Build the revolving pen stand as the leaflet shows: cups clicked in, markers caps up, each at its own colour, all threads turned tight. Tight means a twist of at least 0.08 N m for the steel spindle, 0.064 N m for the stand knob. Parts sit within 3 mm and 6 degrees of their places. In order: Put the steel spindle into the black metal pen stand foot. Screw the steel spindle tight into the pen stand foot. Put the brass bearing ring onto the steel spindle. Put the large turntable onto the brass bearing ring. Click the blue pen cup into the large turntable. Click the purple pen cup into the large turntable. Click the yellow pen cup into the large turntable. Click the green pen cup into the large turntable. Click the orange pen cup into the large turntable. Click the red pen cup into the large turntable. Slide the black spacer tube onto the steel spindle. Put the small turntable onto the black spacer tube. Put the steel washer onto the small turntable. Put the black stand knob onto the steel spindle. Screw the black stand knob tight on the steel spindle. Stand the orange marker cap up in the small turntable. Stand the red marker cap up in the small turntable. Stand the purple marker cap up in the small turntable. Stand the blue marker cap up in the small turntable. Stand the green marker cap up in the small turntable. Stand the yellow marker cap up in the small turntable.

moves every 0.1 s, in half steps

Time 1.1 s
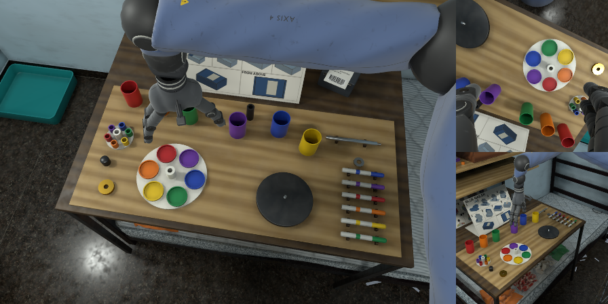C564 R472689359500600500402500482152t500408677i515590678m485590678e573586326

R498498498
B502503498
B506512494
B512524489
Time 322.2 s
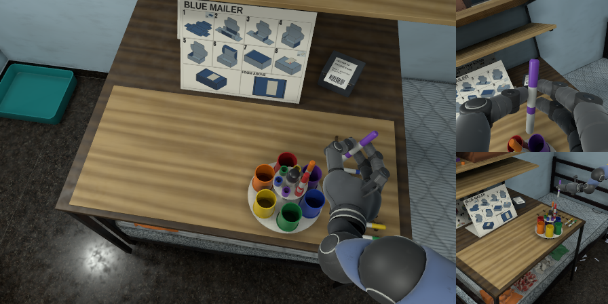C564 R563667330533532589584532457010t500484676i515516678m485516678e630594198

R389500464518490473500e461462567
R391508466514492475500
R393518464512496473500
R401534469510500473500e415482621
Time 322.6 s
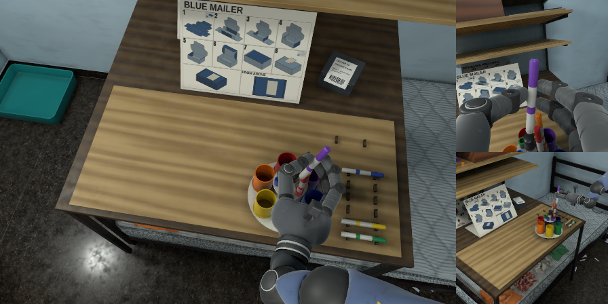C564 R541669323534516593591518464010t500484676i515516678m485516678e620590215

R424566480510506473500e411524629
R449586490508512473500e414566617
R474596500508518473500e429598596
R494588506508520475500
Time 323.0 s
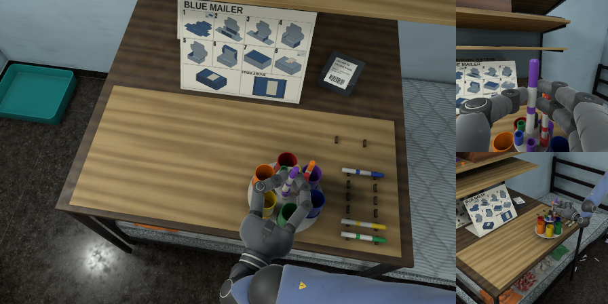C564 R533688321545503589589503455010t500484676i515516678m485516678e604603239

R505566516505512486500
R508542521e481532519
R503516514e494514504
Re502508498
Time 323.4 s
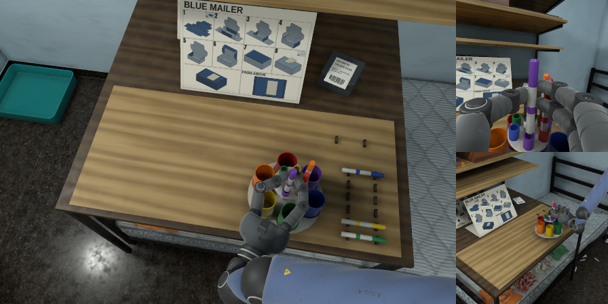C564 R535695325548500588588500452010t500484676i515516678m485516678e598612245

hold
hold
R498498500
hold
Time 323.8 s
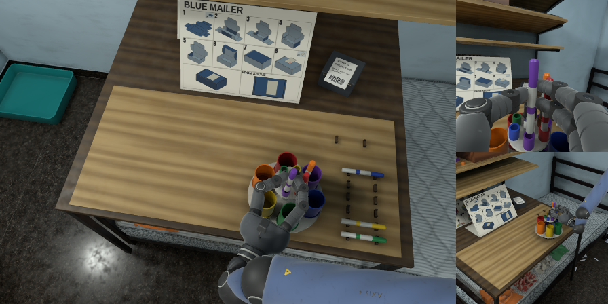C564 R535696325548500588588500452010t500484676i515516678m485516678e598612245

R498500498
R498504500
R498506500502500500500
R498508500
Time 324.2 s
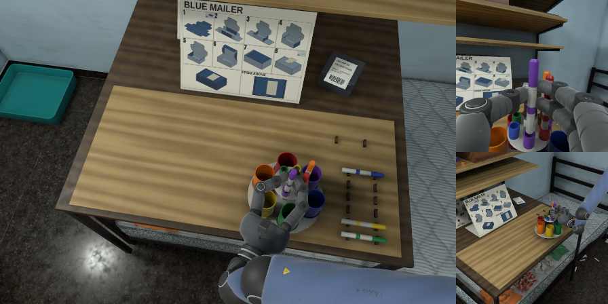C564 R535697325548499588588500452010t500484676i515516678m485516678e598613246

R498508498
R498508498
R498508498
R498510498
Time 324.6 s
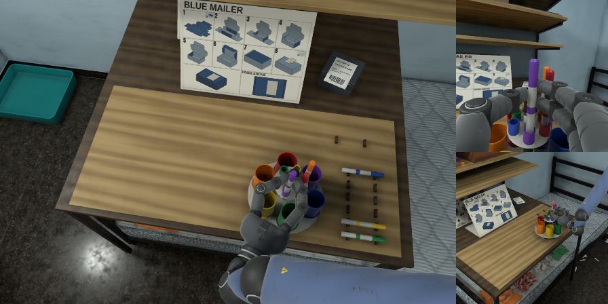C564 R535700325548499588588500452010t500484676i515516678m485516678e596613247

R496508498
R496508498
R498508498
R498508498
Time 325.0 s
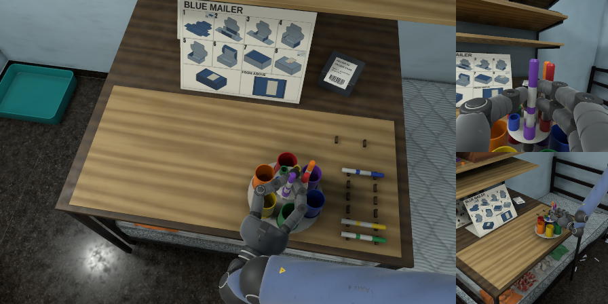C564 R535702325548499588588500452010t500484676i515516678m485516678e595615248

R498508498
R498508498e502516498
Re504512498
hold
